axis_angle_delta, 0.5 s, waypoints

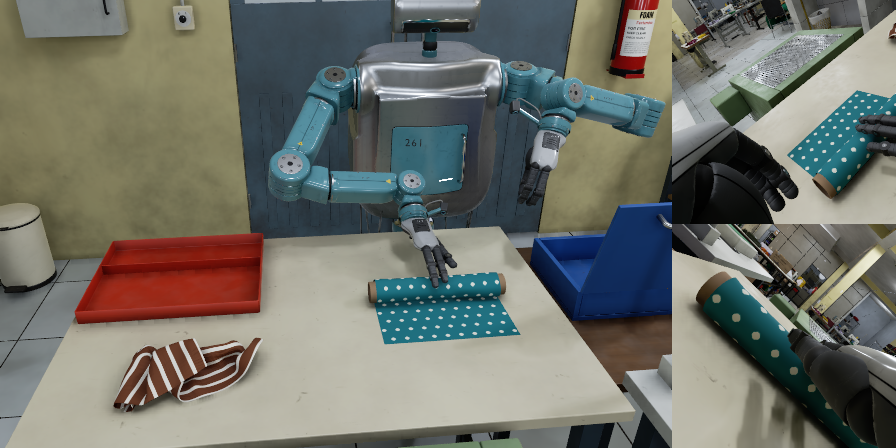R 491 -72 -5, 33 0 -95, 95 2 33, 30, tips 55 104 74, 27 145 95, 4 153 102. L 467 129 182, -7 -25 -97, -97 25 0, 27, tips 15 -26 124, 21 -68 125, 4 -68 125. Base. Camera 1532 -347 685, -89 6 -46, 8 100 -2

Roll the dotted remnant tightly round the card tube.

right position: 6.4 0.2 -1.0; rotation: -0.12 0.97 0.20 0.4; gripper: 2.8; thumb: 0.0 0.0 0.0; index: 0.1 -0.4 0.4; middle: 0.0 -0.1 0.0
left position: 0.0 0.0 0.0; gripper: 2.7; thumb: 0.0 0.0 0.0; index: 0.1 -0.1 0.0; middle: 0.0 -0.1 0.1
base: 0.0 0.0 0.0
